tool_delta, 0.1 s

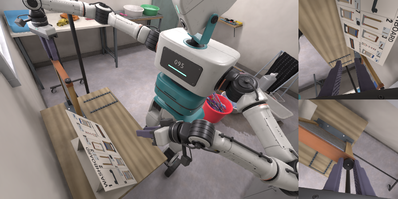R -469 452 707, 0 100 0, -89 0 46, 26. L 42 504 313, -56 72 42, -77 -26 -57, 32. Base. Camera 832, 9 71 70, 99 -13 0

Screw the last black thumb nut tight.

R500500499500500502515 L500500499 B500500500
